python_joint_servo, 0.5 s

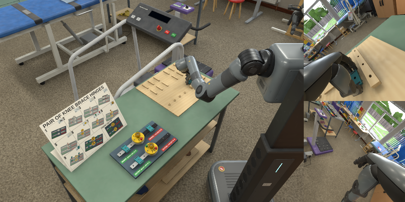R joints 86 79 -53 120 -102 99 -102, 472 -153 476, 0 -1 -100, 94 -34 0, 96, tips 17 -13 122, 29 106 123, 6 107 125, -18 107 121. L joints 7 32 2 82 62 -66 -56, 533 384 25, 1 0 -100, -70 71 -1, 43, tips 16 -13 124, 26 -73 124, 6 -72 125, -13 -40 59. Torso joints 769. Base. Camera -823 680 1142, 72 -1 -70, -1 -100 0
right.servo_j([1.505, 1.374, -0.921, 2.098, -1.787, 1.734, -1.785])
right.gripper.move(0.096)
right.move_thumb(0.017, -0.013, 0.122)
right.move_index(0.029, 0.106, 0.123)
right.move_middle(0.006, 0.107, 0.125)
right.move_ring(-0.018, 0.107, 0.121)
left.servo_j([0.115, 0.566, 0.029, 1.424, 1.083, -1.157, -0.973])
left.gripper.move(0.043)
left.move_thumb(0.016, -0.013, 0.124)
left.move_index(0.026, -0.073, 0.124)
left.move_middle(0.006, -0.072, 0.125)
left.move_ring(-0.013, -0.040, 0.059)
torso.move(0.769)
base.move(0.000, 0.000, 0.000)

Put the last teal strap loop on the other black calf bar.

right.servo_j([1.505, 1.375, -0.920, 2.101, -1.786, 1.735, -1.783])
left.servo_j([-0.107, 0.583, 0.170, 1.753, 1.045, -1.227, -0.792])
left.gripper.move(0.028)
left.move_thumb(0.018, -0.031, 0.121)
left.move_index(0.025, -0.065, 0.123)
left.move_middle(0.006, -0.063, 0.122)
left.move_ring(-0.013, -0.041, 0.058)
